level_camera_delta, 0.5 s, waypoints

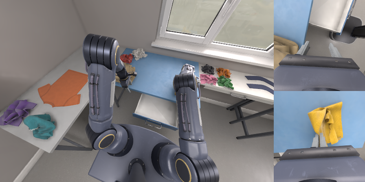R 384 693 529, 4 99 10, 95 -1 -32, 4. L -60 624 452, 25 97 -4, -15 0 -99, 70. Base. Camera 1555, 0 83 56, 100 0 0

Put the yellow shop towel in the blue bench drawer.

R386435490508500498496 L500500500 B500500500
